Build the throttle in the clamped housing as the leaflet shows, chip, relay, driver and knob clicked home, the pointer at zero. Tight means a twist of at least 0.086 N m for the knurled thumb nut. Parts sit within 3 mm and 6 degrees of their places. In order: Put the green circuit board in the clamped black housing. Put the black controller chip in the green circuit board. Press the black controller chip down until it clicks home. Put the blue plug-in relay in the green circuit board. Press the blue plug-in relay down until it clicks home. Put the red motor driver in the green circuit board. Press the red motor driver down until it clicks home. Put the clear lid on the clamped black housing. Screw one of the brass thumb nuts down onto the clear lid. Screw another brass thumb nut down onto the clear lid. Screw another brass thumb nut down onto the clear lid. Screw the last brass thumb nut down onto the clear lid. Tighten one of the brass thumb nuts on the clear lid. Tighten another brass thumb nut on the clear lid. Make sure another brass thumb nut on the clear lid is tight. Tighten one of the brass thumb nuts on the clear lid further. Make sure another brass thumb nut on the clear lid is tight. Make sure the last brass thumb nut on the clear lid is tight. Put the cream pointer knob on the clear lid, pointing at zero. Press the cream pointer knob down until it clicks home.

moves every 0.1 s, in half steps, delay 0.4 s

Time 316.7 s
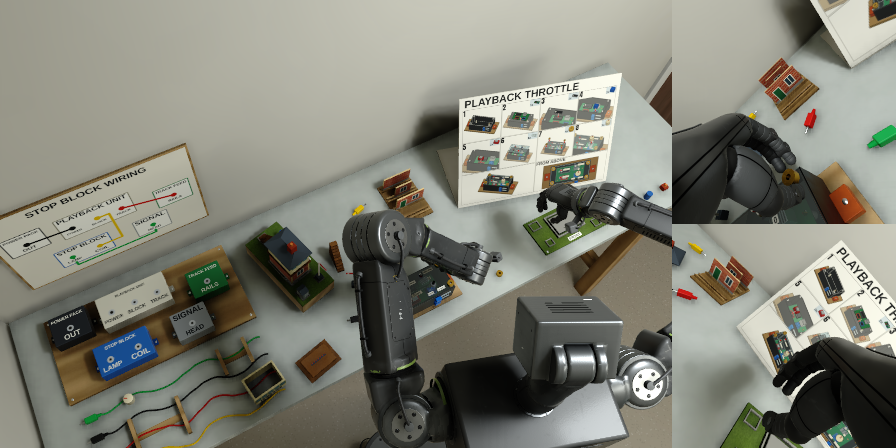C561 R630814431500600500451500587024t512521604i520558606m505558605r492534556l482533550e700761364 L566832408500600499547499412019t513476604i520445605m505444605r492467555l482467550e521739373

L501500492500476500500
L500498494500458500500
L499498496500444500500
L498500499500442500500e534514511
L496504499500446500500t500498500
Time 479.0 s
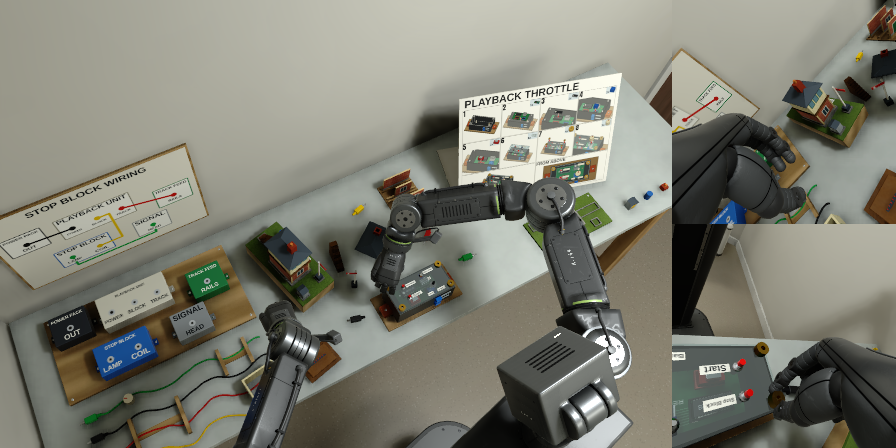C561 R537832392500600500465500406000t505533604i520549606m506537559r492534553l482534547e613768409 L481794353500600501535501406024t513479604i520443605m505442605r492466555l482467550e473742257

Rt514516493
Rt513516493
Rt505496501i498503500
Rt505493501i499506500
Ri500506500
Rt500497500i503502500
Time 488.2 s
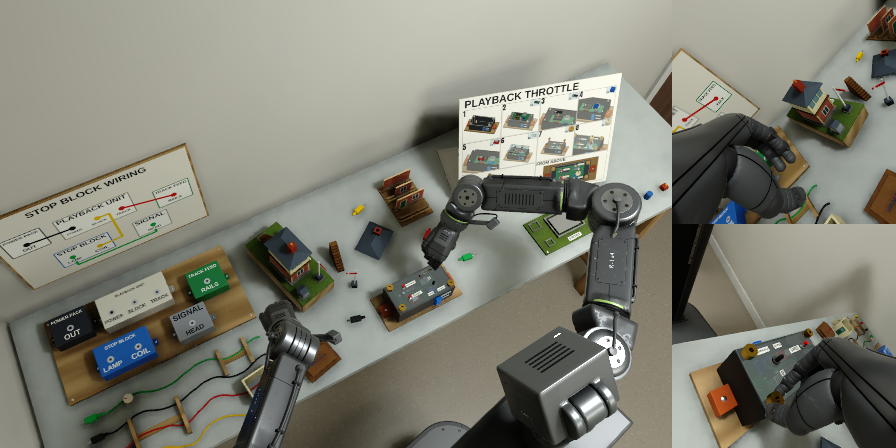C561 R566832407499600500442500419003t513529604i513551606m506537555r492534550l482534544e645769406 L481794353500600501535501406024t513479604i520443605m505442605r492466555l482467550e473742257

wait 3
Rt501510497i502490497m500500501r500500501l500500501
Rt500496500i500504500m500500502r500500502
Rt499495500i501505500r500499502l500499502
Rt495497500i504503500m500500502r500499502
Rt491501500i508499500m500500502
Rt490504500i510496500r500500502l501500501
Rt493506500i506494500m500500502
Rt501509499i500491498l500500501
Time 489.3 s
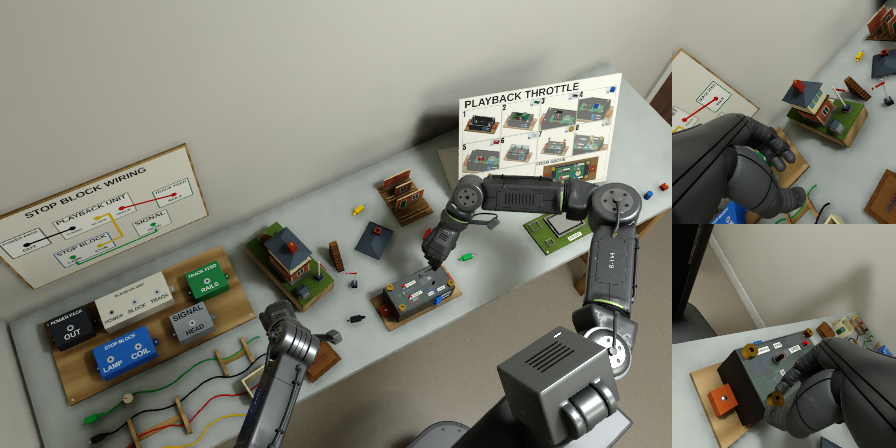C561 R566832408499600500442500419007t513526604i513554606m506538554r492534549l482534544e645769406 L481794353500600501535501406024t513479604i520443605m505442605r492466555l482467550e473742257

Rt509514497i494485495l500500501
Rt513517495i493482493r500500501
Rt515511497i495487495
hold
Rt513512496i495486494m500500501
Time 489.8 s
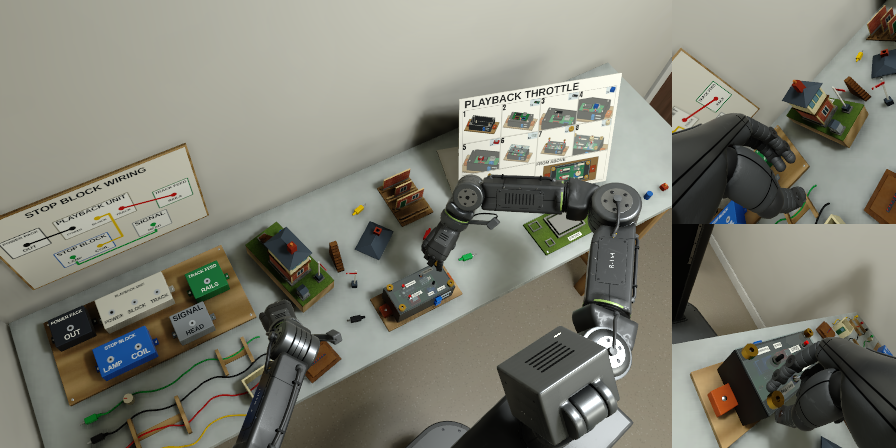C561 R566832408499600500442500419000t503531604i523549606m506538557r492534552l482534546e646769406 L481794353500600501535501406024t513479604i520443605m505442605r492466555l482467550e473742257

Rt513514495l500500501
Rt512515494
Rt512517493
Rt511518493i500484493
Ri500483493
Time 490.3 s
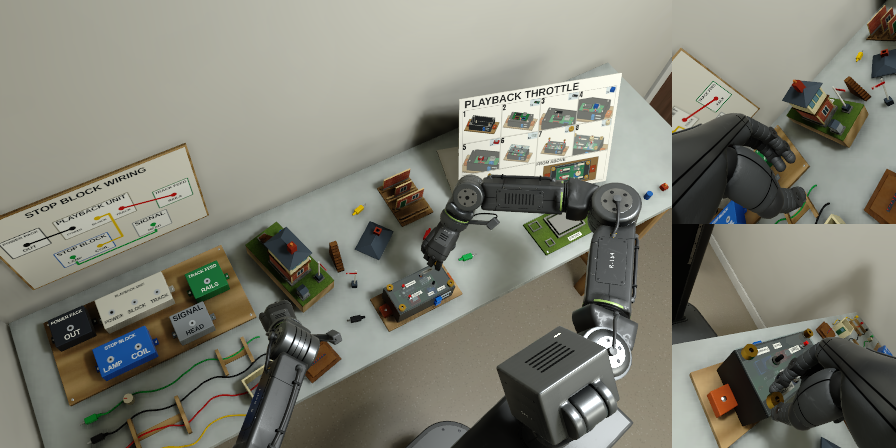C561 R566832407499600500442500419001t507530605i518549606m506538558r492534553l482534547e645769406 L481794353500600501535501406024t513479604i520443605m505442605r492466555l482467550e473742257

Rt510518493
Rt501499500i500501500
Rt501496500i502504500
Rt501495500i503504500
Rt498497500i503502500
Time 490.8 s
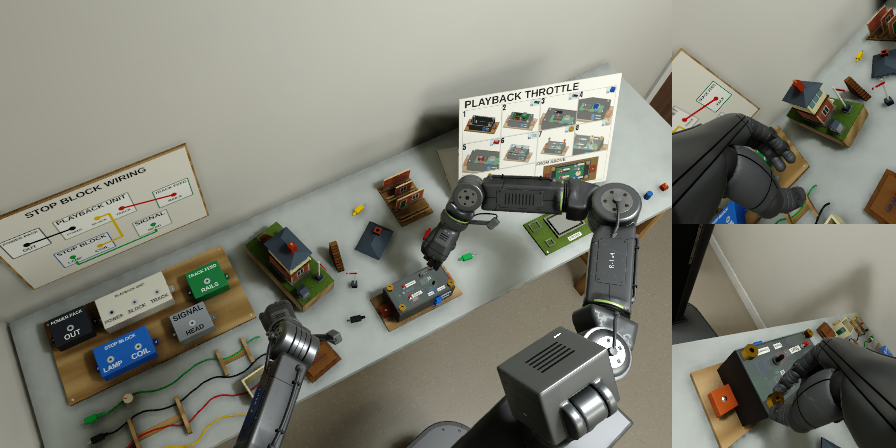C561 R566832407499600500442500419002t509530604i515550606m506538558r492534553l482534548e645769406 L481794353500600501535501406024t513479604i520443605m505442605r492466555l482467550e473742257

Rt495500500i506499500
Rt492504500i507497500
Rt493505500i506496500
Rt499507499i501493499
Rt508512498i496488497
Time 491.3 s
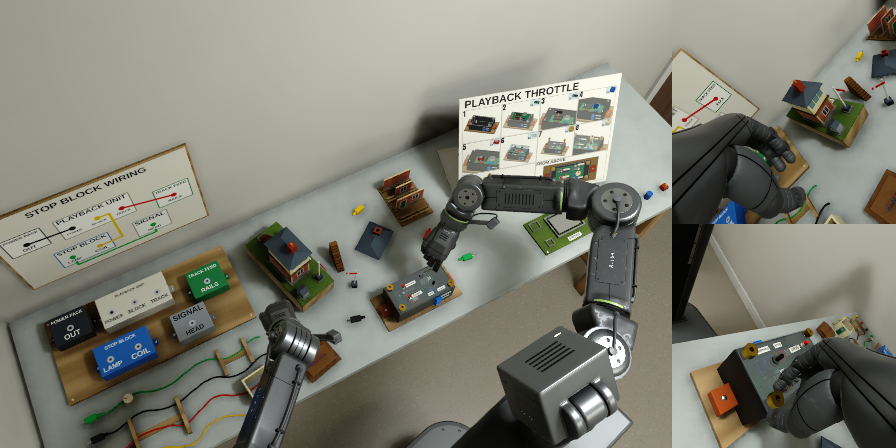C561 R566832408499600500442500419009t510525604i517555606m506538558r492534553l482534548e645769406 L481794353500600500535500406024t513479604i520443605m505442605r492466555l482467550e473742257

Rt513516496i493483494
Rt515511497i494486495
Ri496487495
Ri497488495
hold
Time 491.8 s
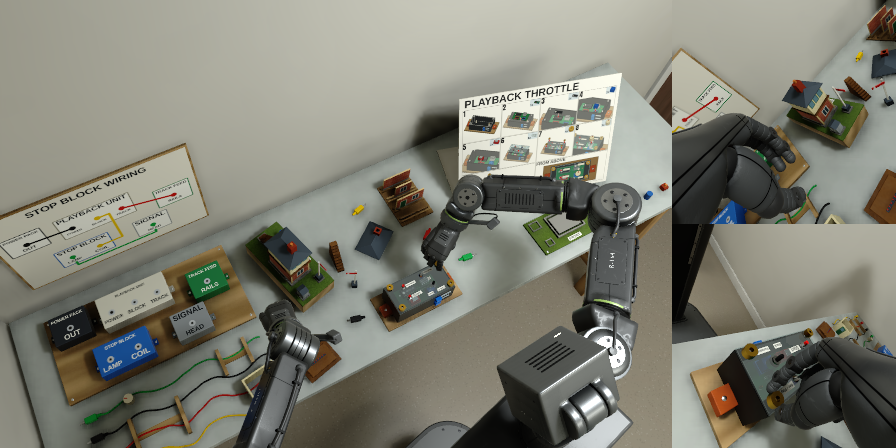C561 R566832408499600500442500419000t504532604i522547606m506538558r492534553l482534548e645769406 L481794353500600501535501406024t513479604i520443605m505442605r492466555l482467550e473742257

Rt509513496i497488495
hold
hold
hold
hold
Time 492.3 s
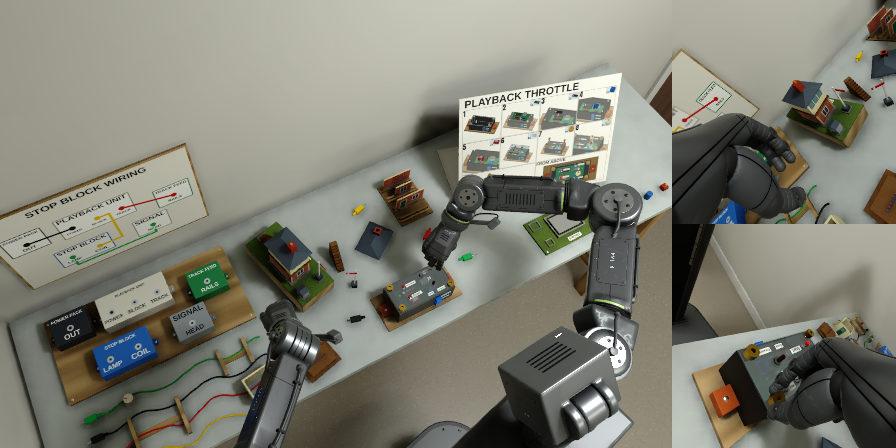C561 R566832407499600500442500419001t511530605i519548606m506538558r492534553l482534548e646769406 L481794353500600501535501406024t513479604i520443605m505442605r492466555l482467550e473742257

Rt506518494i498484493
Rt501511496i499490496
Rt494502498i501500499
Rt492498499i502504500
Rt495497499i501504500
Rt501496500i497505500
Rt507496500i493505500
Rt509497500i492503500
Rt499500500i500499500
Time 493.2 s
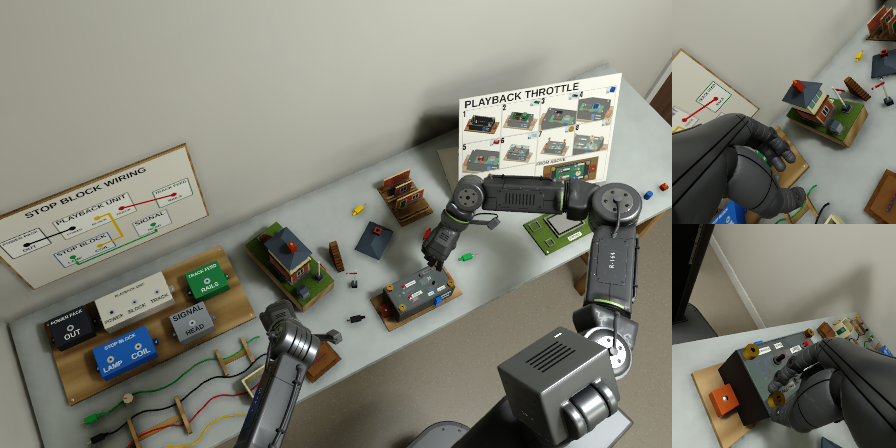C561 R566832407499600500442500419001t507529604i521549606m506538558r492534553l482534548e645769406 L481794353500600500535500406024t513479604i520443605m505442605r492466555l482467550e473742257

Rt501499501i498500500m500499503r500500502l500500501
Rt502499500i497500499m499499504r500500503
Rt504499500i497501500r500500502l500500501
Rt502496500i498504500l501499502
hold
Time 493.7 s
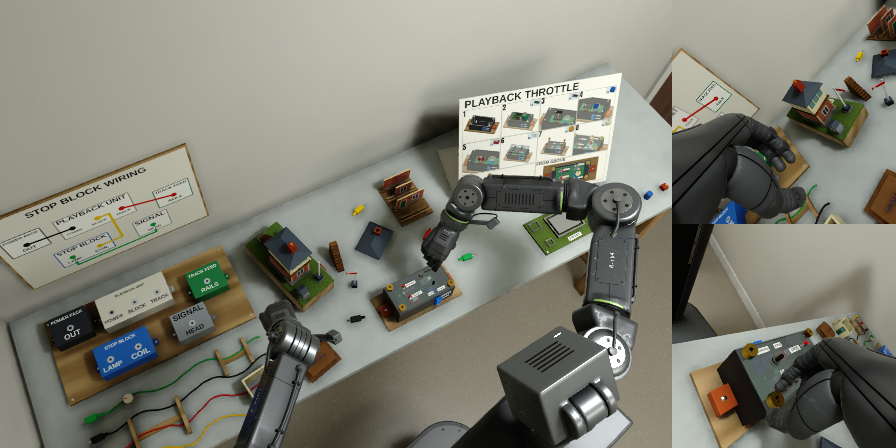C561 R566832408499600500442500419009t510525604i516555606m506538558r492534553l482534548e645769406 L481794353500600501535501406024t513479604i520443605m505442605r492466555l482467550e473742257

hold
hold
hold
hold
hold
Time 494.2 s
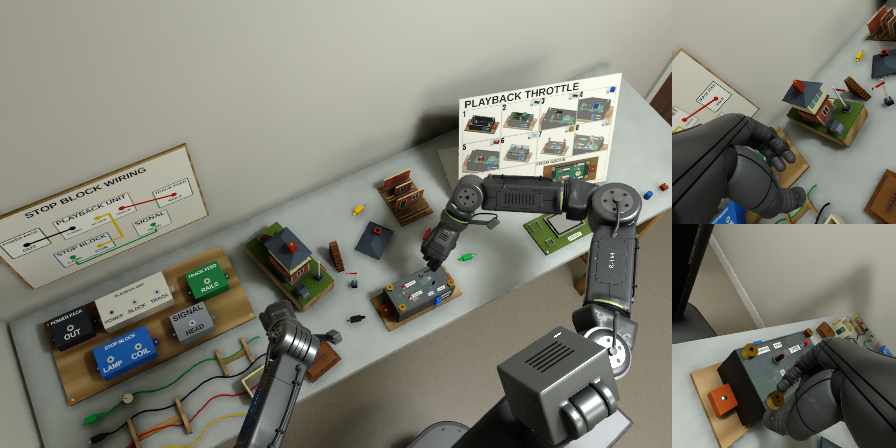C561 R566832408499600500442500419013t512522605i513557606m505537562r492533555l482533550e645769406 L481794353500600501535501406024t513479604i520443605m505442605r492466555l482467550e473742257

Rt500505500i500495500
Rt500507500i500494500
Ri500494500
Rt500505500i500494500
Rt500505500i500498500
Rt501503499i501495499
Rt501509497i502489496m500500499r500501499l500500499
Rt502515494i503482493m500500497r500500497l500500498
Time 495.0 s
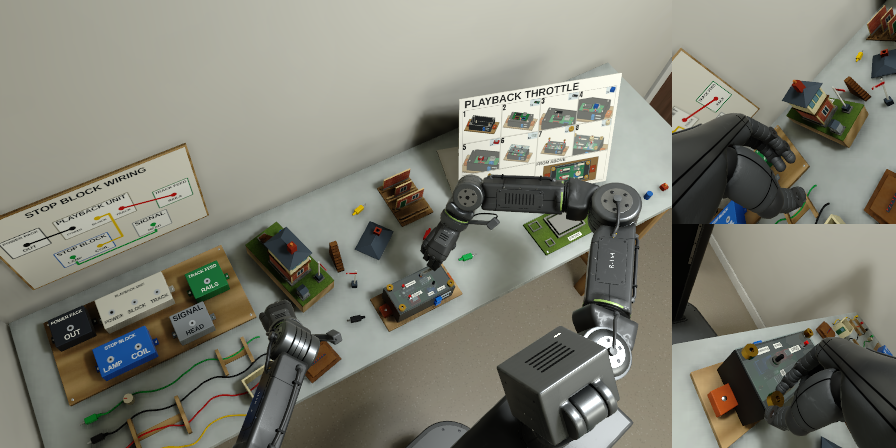C561 R566832407499600500442500419006t512526605i513554606m505537562r492533555l482533550e645769406 L481794353500600501535501406024t513479604i520443605m505442605r492466555l482467550e473742257

Rt502517493i503481492
Rm500500497l501500498
Rt503517494m500500497r500500498l501500498
Rr500500498
Rm500500497r500500498l500500498
hold
Rm500500498r500500498l500500498
Rt504517494m500500498
hold
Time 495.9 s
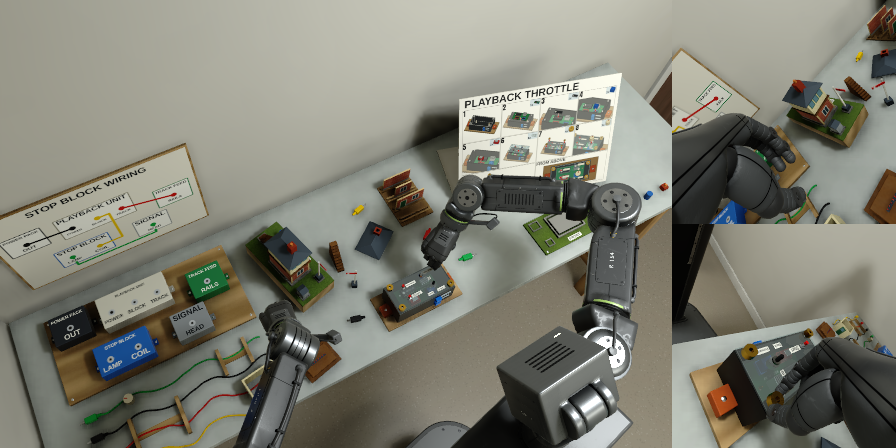C561 R566832407499600500442500419003t511528604i513551605m505537557r492533551l483533547e645769406 L481794353500600501535501406024t513479604i520443605m505442605r492466555l482467550e473742257

Rm500500498r500501499l500501499
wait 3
Rr499501499l500501499
hold
hold
Rt502514495i503486495m500500501r500500501l500500501
Rt500499499i500501499m500500502r500499502l500499502
Rt499495500i500505500r500499502
Rt497496500i503503500m500500502r500499502l501499502
Rt492500500i507500500m500500502r500500502
Rt490504500i510496500
Rt491505500i508495500m500500502r500500501l500500501
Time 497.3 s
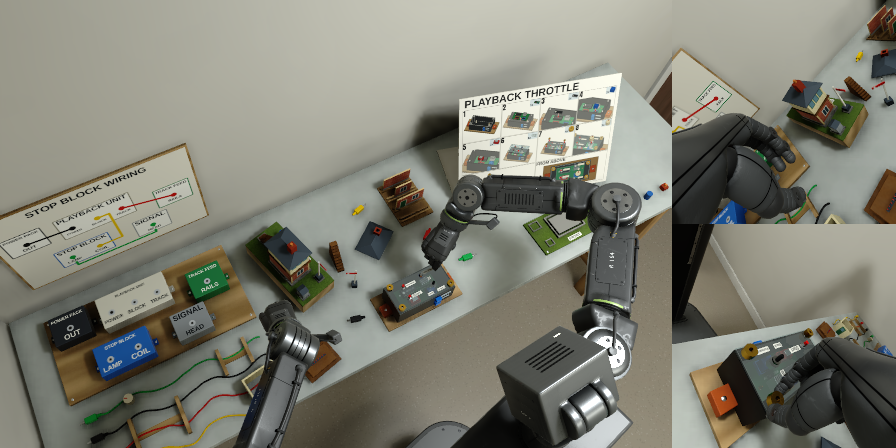C561 R566832407499600500442500419003t512528604i514551606m505537553r492535548l482535544e645769406 L481794353500600501535501406024t513479604i520443605m505442605r492466555l482467550e473742257

Rt499508500i502492499r500500501
Rt508513499i495487497r500500501
Rt514516497i493483494r500500501
Rt515510498i494488495
Rm500500501r500500501l501500501
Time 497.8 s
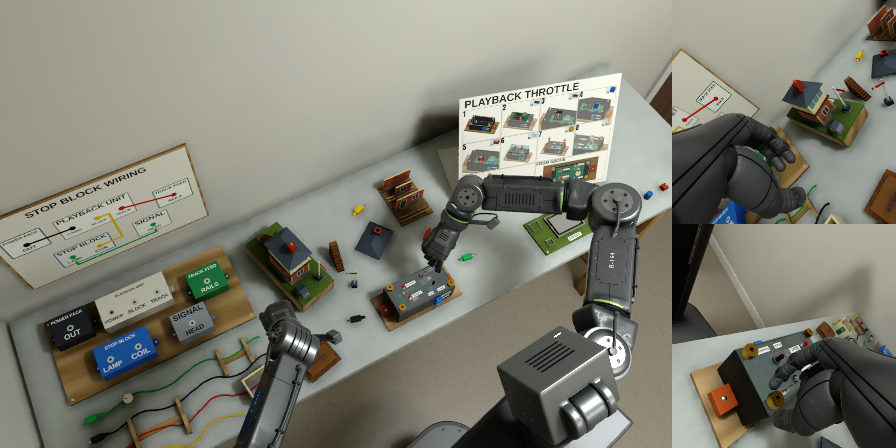C561 R566832408499600500442500419004t501528604i524552606m505537557r492534551l482534546e646769406 L481794353500600501535501406024t513479604i520443605m505442605r492466555l482467550e473742257

Rt514510497
Rt515512496
Rt515514495
Rt515515494i498486493
Ri498485493
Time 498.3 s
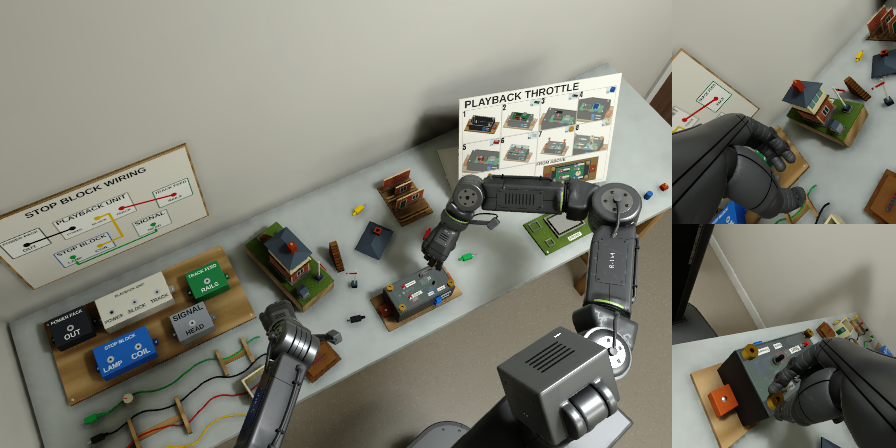C561 R566832407499600500442500419000t504532604i519548606m505537558r492534552l482533547e646769406 L481794353500600501535501406024t513479604i520443605m505442605r492466555l482467550e473742257

Rt514516494
Rt514516494i498484493
Rt506497501i497502500
Rt505495501i500504500
Rt503494500i503505500
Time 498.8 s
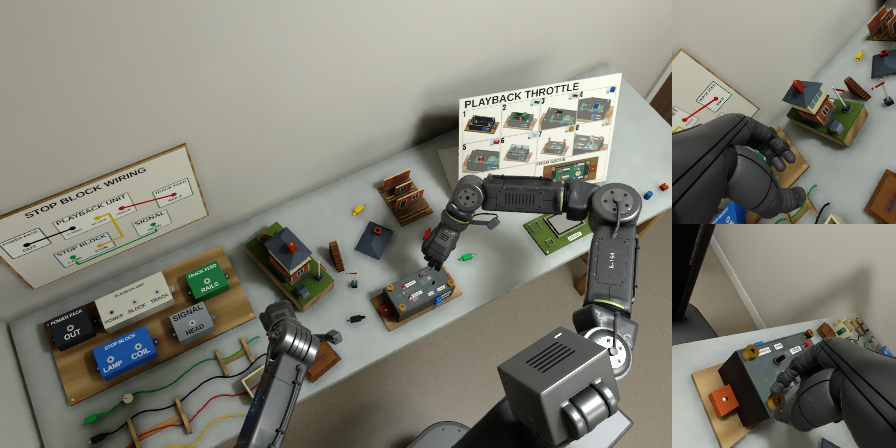C561 R566832407499600500442500418000t504532604i518549605m505537559r492534553l483533548e645769406 L481794353500600501535501406024t513479604i520443605m505442605r492466555l482467550e473742257

Rt500496500i503503500
Rt496499500i505500500
Rt493503500i507497500
Rt493505500i507495500
Rt497506500i503494500
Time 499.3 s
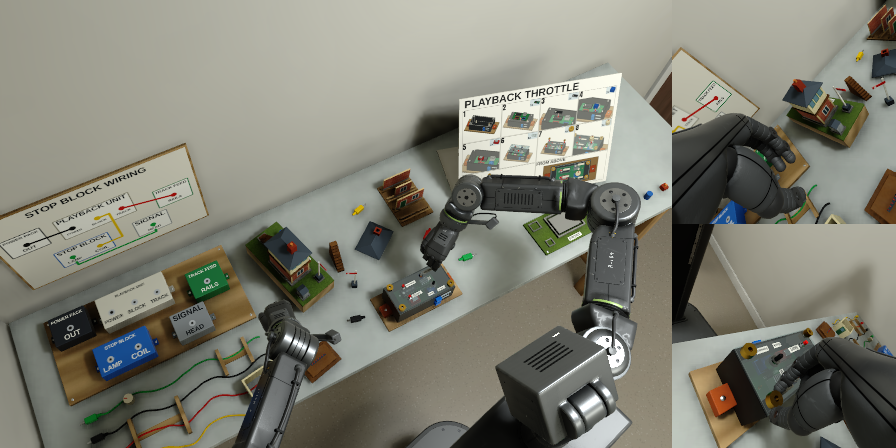C561 R566832408499600500442500419006t508527604i516553605m505537559r492534553l483533548e645769406 L481794353500600500535500406024t513479604i520443605m505442605r492466555l482467550e473742257

Rt505510499i497490498
Rt512515497i493484494
Rt513516496i493483493
Rt515509498i495488495
hold
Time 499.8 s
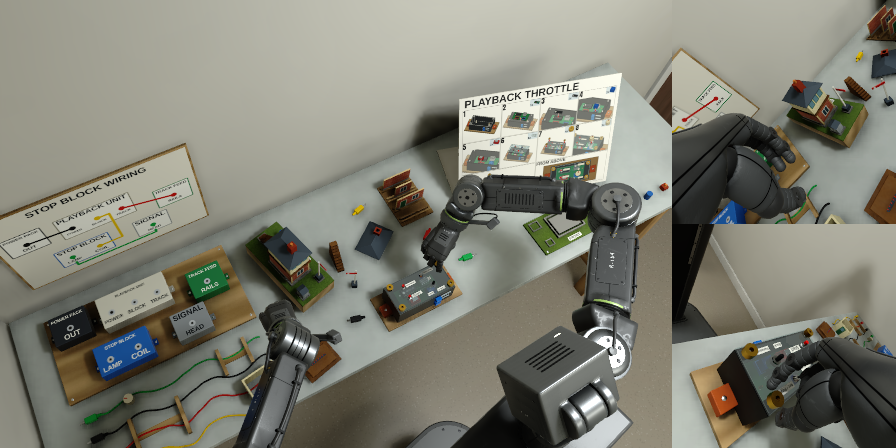C561 R566832408499600500442500419003t501528604i524551606m505537559r492534553l483533548e645769406 L481794353500600501535500406024t513479604i520443605m505442605r492466555l482467550e473742257

Rt514510497
Rt513512496
Ri496487494
Rt513513495
Ri496486493
Rt514513495
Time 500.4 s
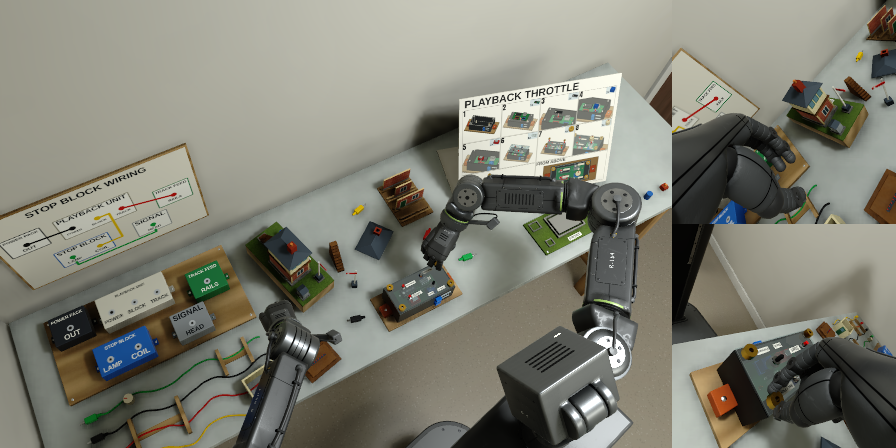C561 R566832407499600500442500419000t505532605i521547606m505537559r492534553l483533548e645769406 L481794353500600501535501406024t513479604i520443605m505442605r492466555l482467550e473742257

hold
Rt508512496i497488494
Rt503501500i498499499
Rt500493501i500506500
Ri499506500
Rt504494501i498505500
Rt505496500i495503500
Rt506498500i495502500
Rt499500500i501500500
Rt501500500i499500500m500500502r500500501
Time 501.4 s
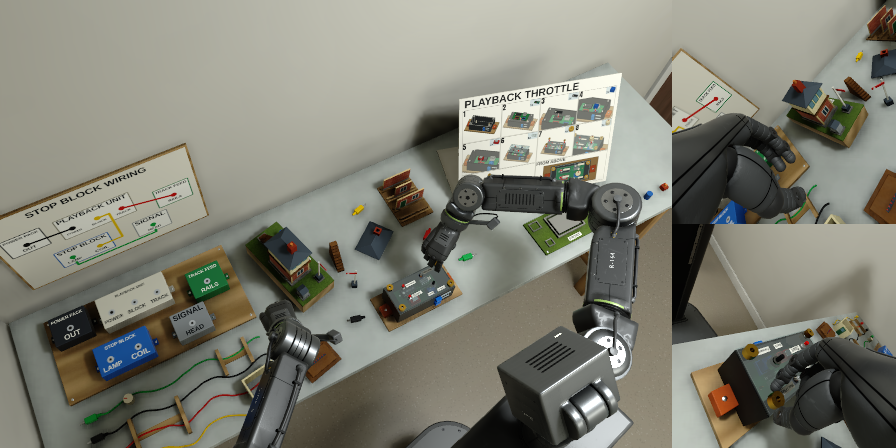C561 R566832407499600500442500419005t504528604i520553605m505537559r492534553l483533548e645769406 L481794353500600501535501406024t513479604i520443605m505442605r492466555l482467550e473742257

Rt503499500i497500500m500499504r500500502l500500501
Rl500499502
Rt502505500i498498500r500500502
Rt501505500i500496500
Ri500495500
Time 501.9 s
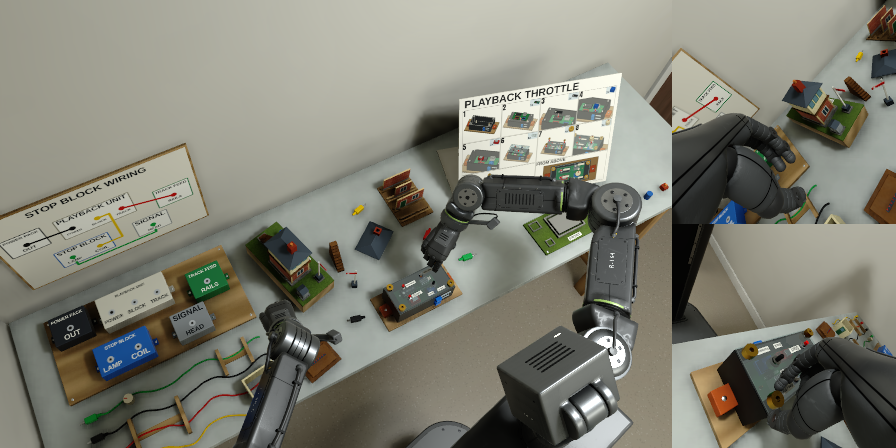C561 R566832408499600500442500419009t509525604i515555605m505537560r492534553l483533548e645769406 L481794353500600501535501406024t513479604i520443605m505442605r492466555l482467550e473742257

Rt500502500i500495500
Rt500503499i500497499
Rt501510497i501491497m500500498r500500498l500501499
Rt502516494i503485494m500500497l500500498
Rt502517493i503484493r500500497
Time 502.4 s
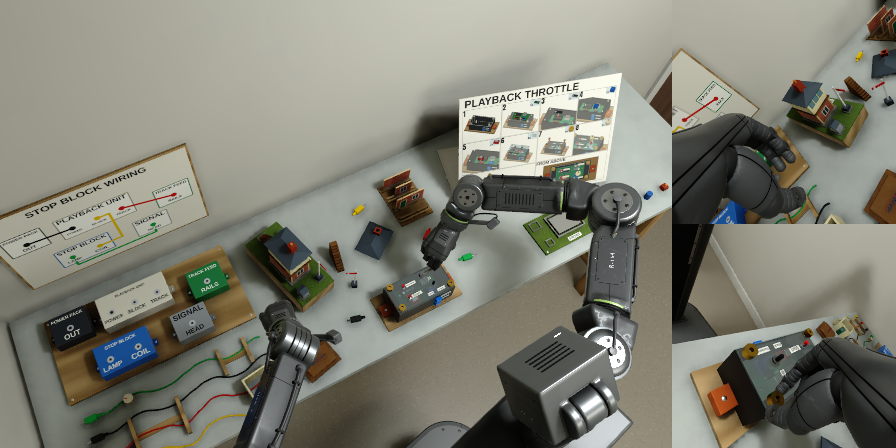C561 R566832407499600500442500419004t512527605i513553606m505536562r492534556l482532550e645769406 L481794353500600501535501406024t513479604i520443605m505442605r492466555l482467550e473742257

Rt502517494i503483494m500500497l501500498
Rr500500498l501501498
Rm500500497r500500498
Rr500500498l500500498
hold
Rt503517494m500500497r500500498l500500498
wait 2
Rm500501499r500501498l500501499
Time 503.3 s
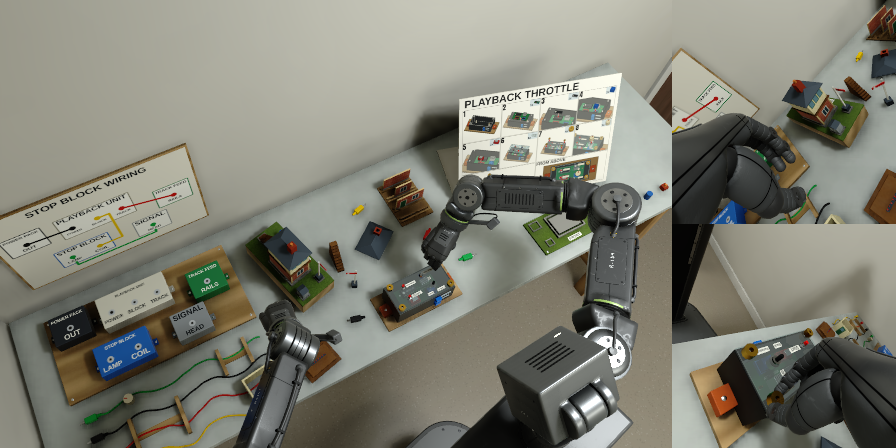C561 R566832408499600500442500419002t512529604i514551605m505536557r492534551l482533546e645769406 L481794353500600501535500406024t513479604i520443605m505442605r492466555l482467550e473742257

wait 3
Rm500500499r499501499l500501499
hold
hold
Rt502511496i502489496m500500501r500499501l500499501
Rt500497500i501503500m500500502r500499502l500499502
Rt499495500i501505500m500500503r500499503
Rt495497500i504503500l501500502
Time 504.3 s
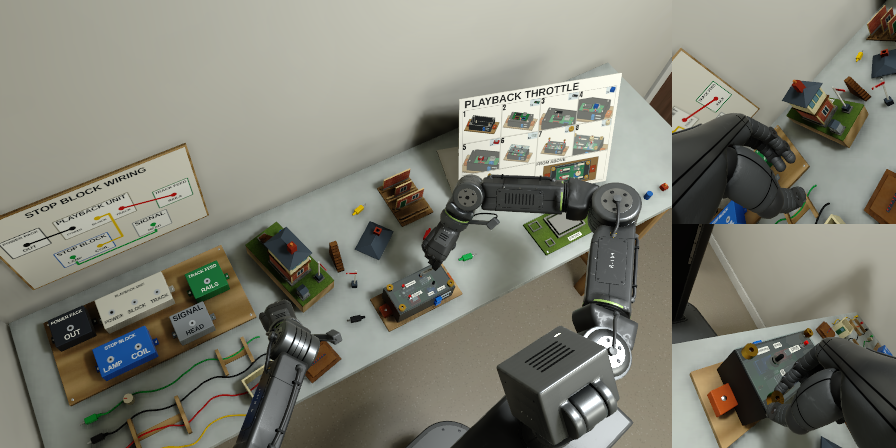C561 R566832408499600500442500419002t512529604i514551605m505537553r491535547l482535542e645769406 L481794353500600501535500406024t513479604i520443605m505442605r492466555l482467550e473742257

Rt491501500i507499500m500500502
Rt490505500i509495500m500500502r500500501
Rt493506500i506494500r500500501l500500501
Rt501509500i500492499r500500501
Rt510513498i494487496m500500501r500500501
Rt515516496i493483494
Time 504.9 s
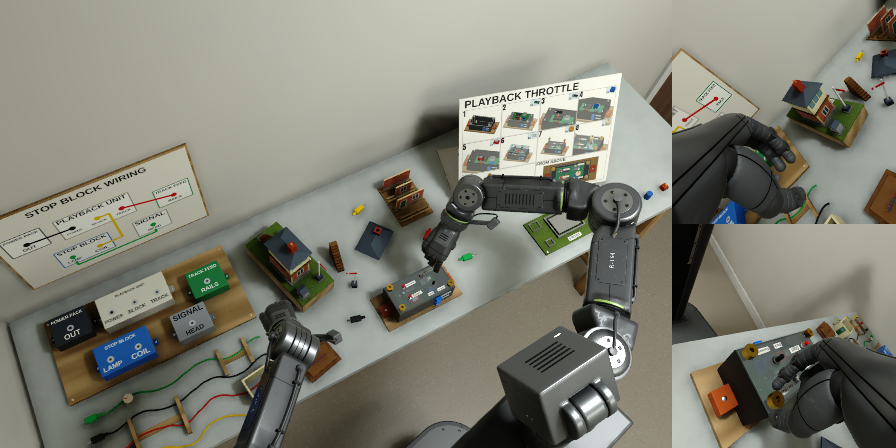C561 R566832407499600500442500419008t507526604i519555605m505537556r491534550l482534545e646769406 L481794353500600501535501406024t513479604i520443605m505442605r492466555l482467550e473742257

Rt516510498i495488496r500500501l501499501
Rt515510497i495488495
Ri494487494m500500501
Rt513512495i494487493
Rt514513495i494486493
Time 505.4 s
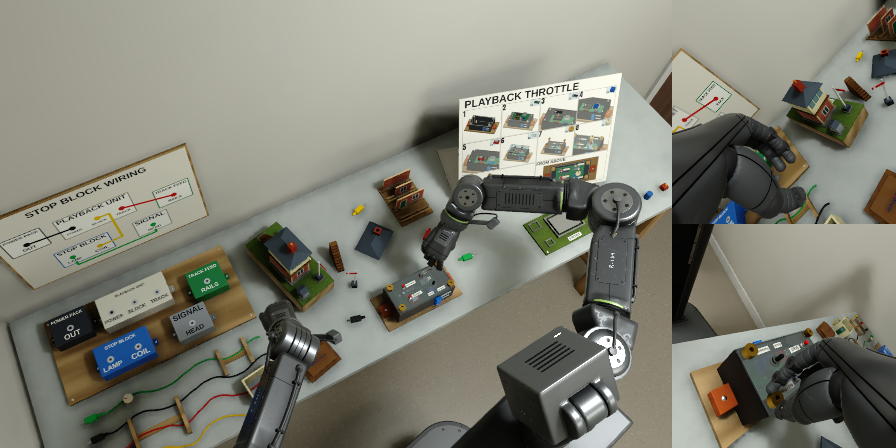C561 R566832408499600500442500419000t504534604i523546605m505537558r492534551l482534546e645769406 L481794353500600500535500406024t513479604i520443605m505442605r492466555l482467550e473742257

Rt514514494
Rt514516494i497485493
Rt514516494
Rt514516494
Rt506497501i498503500
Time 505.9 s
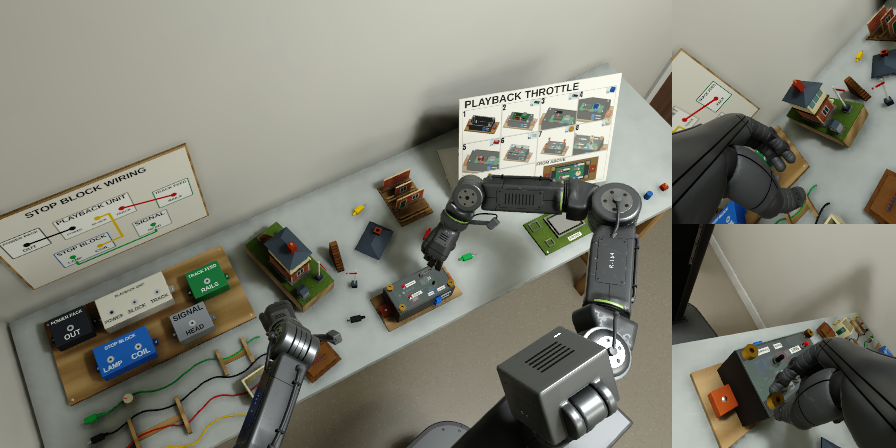C561 R566832407499600500442500419000t505532604i520548605m505537559r492534552l482533547e645769406 L481794353500600501535501406024t513479604i520443605m505442605r492466555l482467550e473742257

Rt506494501i499506500
Rt505494501i500506500
Rt501497500i502502500
Rt496500500i505499500
Rt493503500i507497500
Rt493505500i506496500
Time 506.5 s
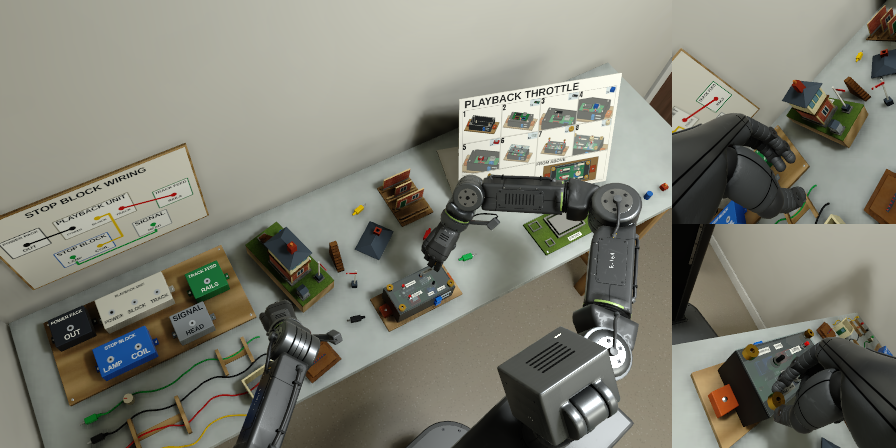C561 R566832407499600500442500419001t504530604i517551606m505537559r492534552l482533547e645769406 L481794353500600501535501406024t513479604i520443605m505442605r492466555l482467550e473742257

Rt499507499i502494499
Rt508511499i496489497
Rt513515497i492484494
Rt516510498i494487495
Ri496489496
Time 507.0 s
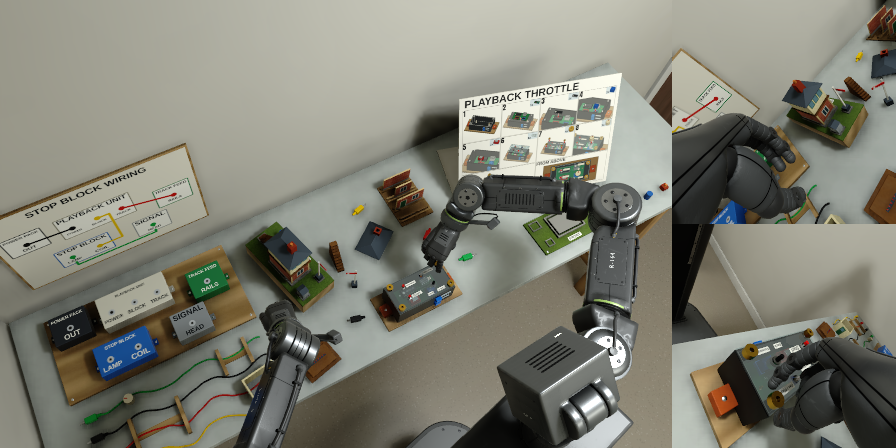C561 R566832407499600500442500419004t503528604i523552606m505537559r492534552l482533547e645769406 L481794353500600501535501406024t513479604i520443605m505442605r492466555l482467550e473742257

Rr500500501
Rt514511497i495488495
Rt513512496i495487494
Rt513513495
Rt514514495
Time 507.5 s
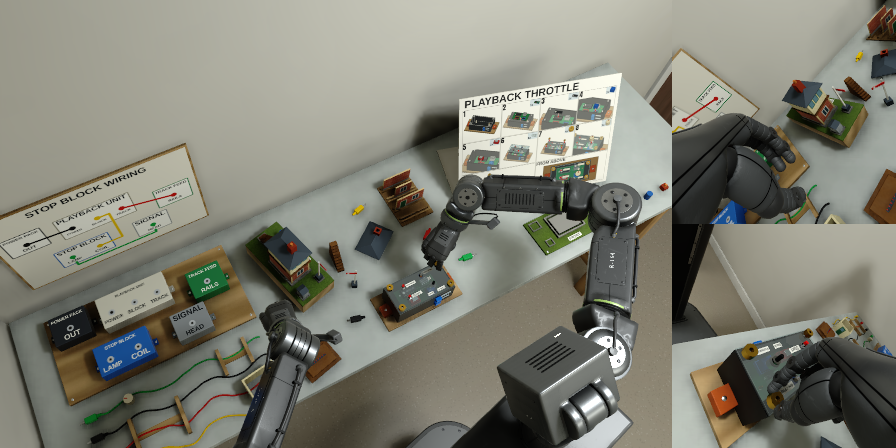C561 R566832408499600500442500419000t505533605i522547605m505537559r492534552l482533547e645769406 L481794353500600501535501406024t513479604i520443605m505442605r492466555l482467550e473742257

Rt514514495
Rt514514495
Rt511517493i497484492
Rt508510496i497490495
Rt503499500i497502499
Rt500493501i497508501
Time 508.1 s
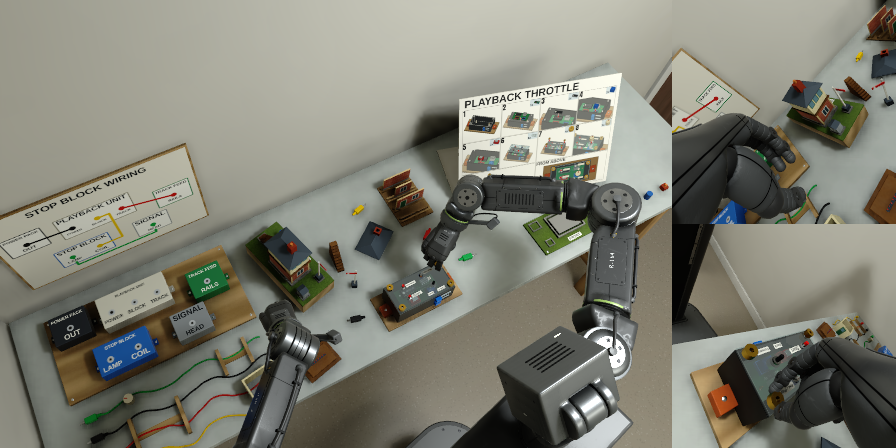C561 R566832407499600500442500419000t505533604i520548605m505537559r492534553l482533547e645769406 L481794353500600501535501406024t513479604i520443605m505442605r492466555l482467550e473742257

Rt502493501
Rt504495501i498504501
Rt505497500i496503500
Rt505498500i495502500
Rt499500500i500499500
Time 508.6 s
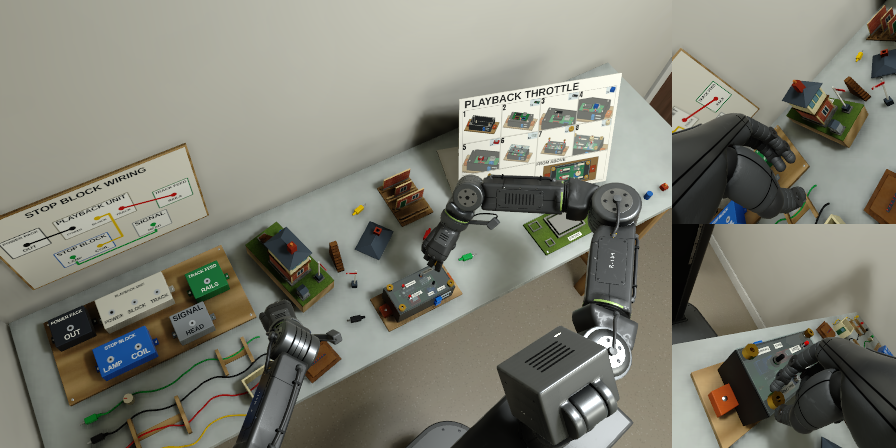C561 R566832407499600500442500419001t504531603i520551605m505537559r492534553l482533547e646769406 L481794353500600501535501406024t513479604i520443605m505442605r492466555l482467550e473742257

Rt502499501i498499500m500499502r500500501l500500501
Rt503499501i498499500m500499504r500500502l500500503
Rt503499500l500499502
Rt502496500i498503500r500500502l500500502
Rr500500501l500500501
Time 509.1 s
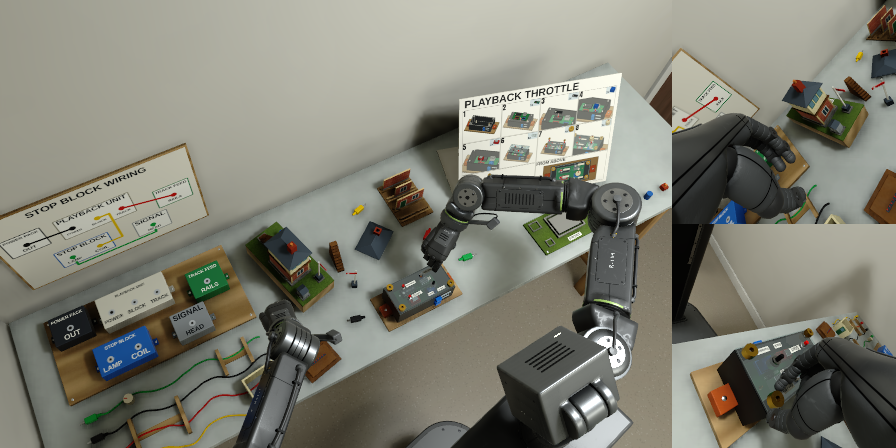C561 R566832408499600500442500419009t509525604i516555606m505537559r492534553l482533547e645769406 L481794353500600500535500406024t513479604i520443605m505442605r492466555l482467550e473742257

hold
hold
hold
hold
hold
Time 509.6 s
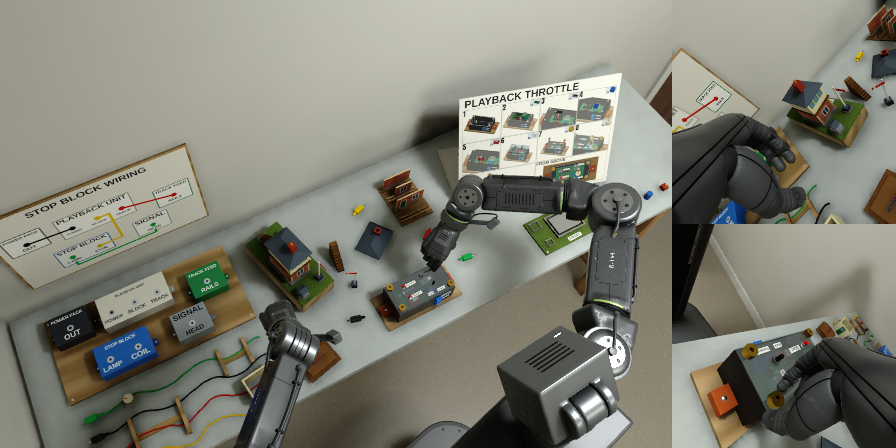C561 R566832408499600500442500419013t513521605i513557606m505536563r492534556l482533550e645769406 L481794353500600501535501406024t513479604i520443605m505442605r492466555l482467550e473742257

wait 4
R501486498
R501472498
R501462498
R502462494e501482498
R510472482
R518484466
R525494456
R527498450
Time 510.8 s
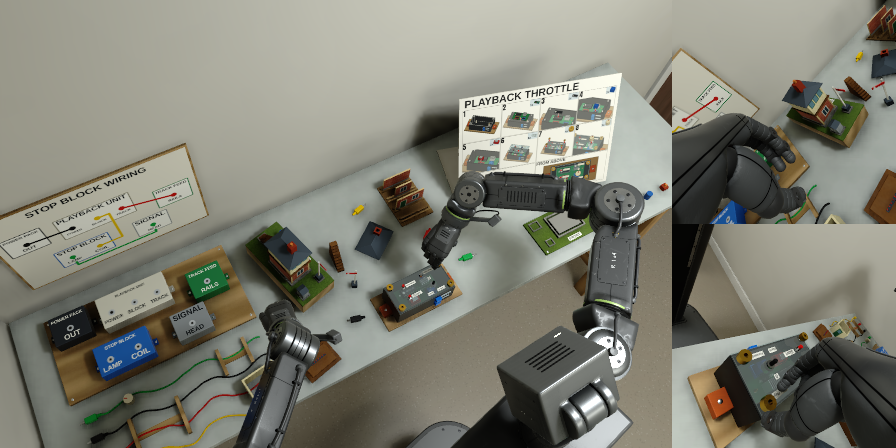C561 R566828408499600500442500419014t513521605i513558606m505536563r492534556l482533550e646768406 L481794353500600500535500406024t513479604i520443605m505442605r492466555l482467550e473742257

R527498450498500499500
R524502451
R518516466
R511532480
R504536493
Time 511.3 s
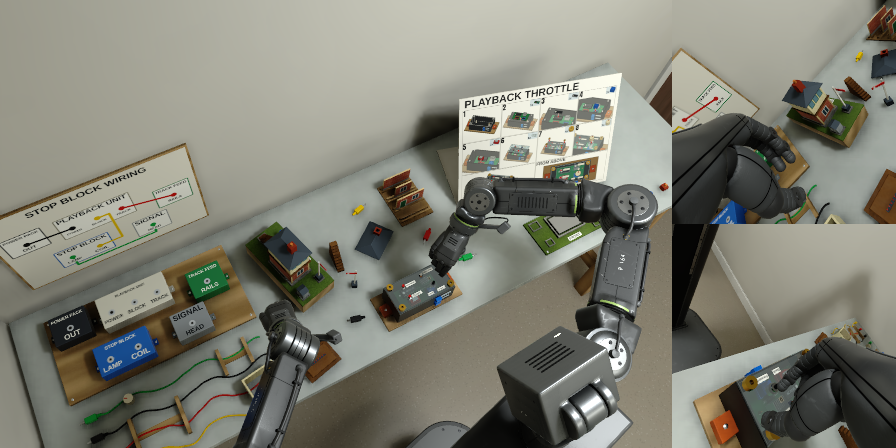C561 R570825400499600501442500419014t513520605i513558606m505536563r492534556l482533550e651767404 L481794353500600501535500406024t513479604i520443605m505442605r492466555l482467550e473742257

R501532496
R501520498
hold
hold
hold
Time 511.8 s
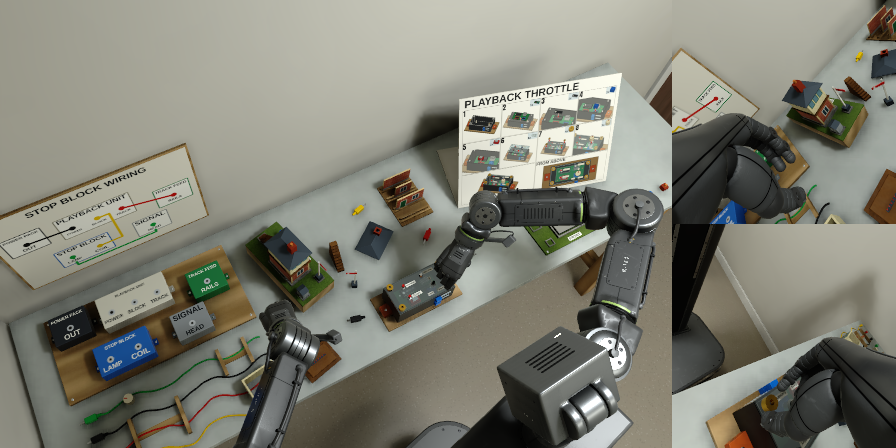C561 R573830395500600500442499419014t513520605i513558606m505536563r492534556l482533550e655769403 L481794353500600501535500406024t513479604i520443605m505442605r492466555l482467550e473742257

hold
R503500499501500498500
R502498501
hold
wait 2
Rt500505500i500496500
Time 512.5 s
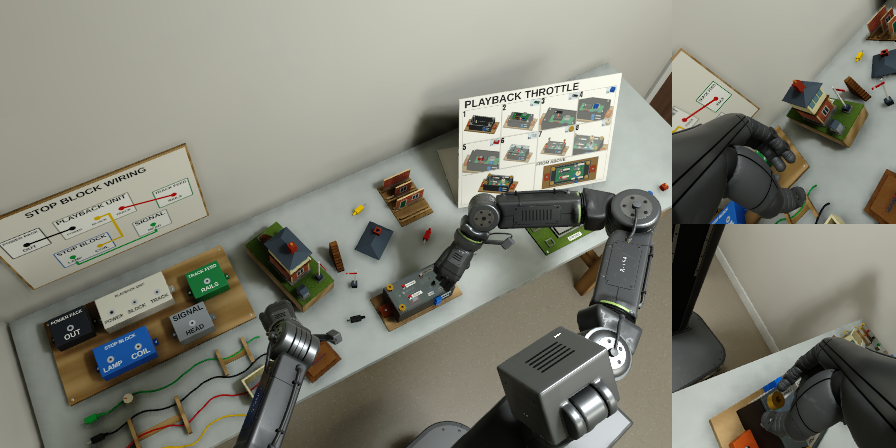C561 R573832395500600500442500419014t513520605i513558606m505536563r492534556l482533550e654770403 L481794353500600501535501406024t513479604i520443605m505442605r492466555l482467550e473742257

Rt500507500i500494500
Rt500507500i501493500
Rt500506500i501493500
R501500498t500506499i500498499
Rt500502499i500495499
Rt500508497i501489496m500500499r500500499l500500499
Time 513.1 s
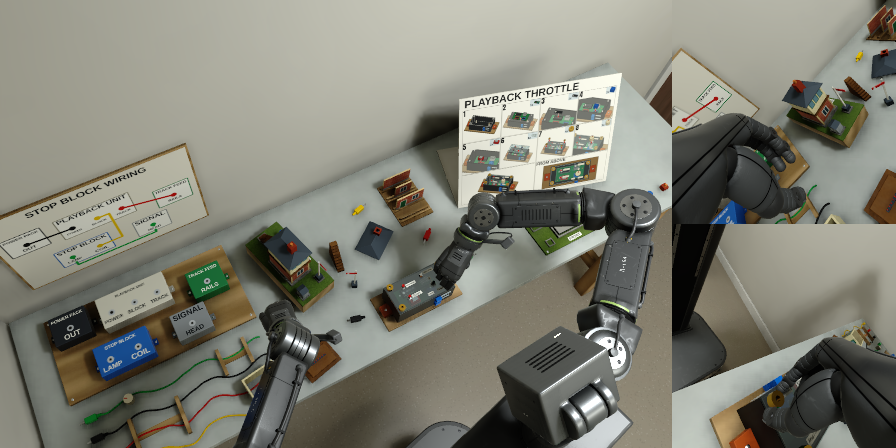C561 R573832395500600500442500419007t513525605i513554606m505536563r492534556l482533550e654770403 L481794353500600501535501406024t513479604i520443605m505442605r492466555l482467550e473742257

Rt501514495i503482494m500500497r500500497l500500498
Rt502518493i504478491l501500498
Ri504479492m500500497r500500497l501500498
Ri503480492m500500497l501500498
Rr500500498l500500498
Rm500500497r500500498l500500498
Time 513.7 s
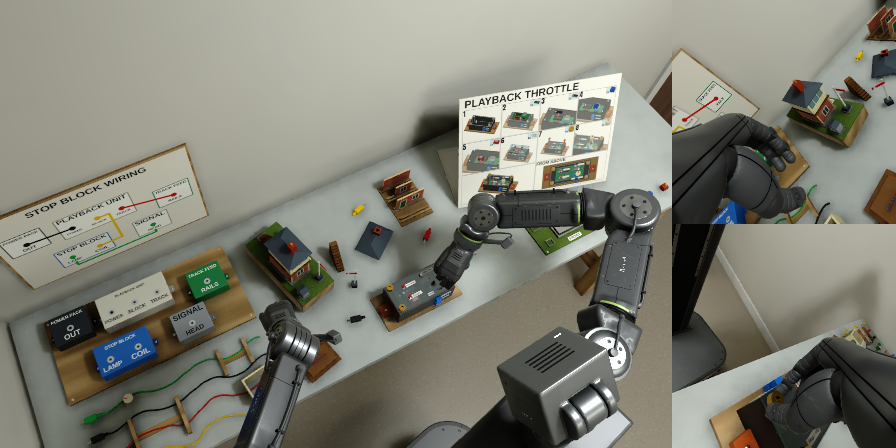C561 R573832395500600500442500419002t513529604i513551606m505536561r492534554l482533549e654770403 L481794353500600501535501406024t513479604i520443605m505442605r492466555l482467550e473742257

hold
R503498497502500501500m500500497r500500498l500501498
hold
hold
Rt503517493m500501498r500501499l500501499
hold
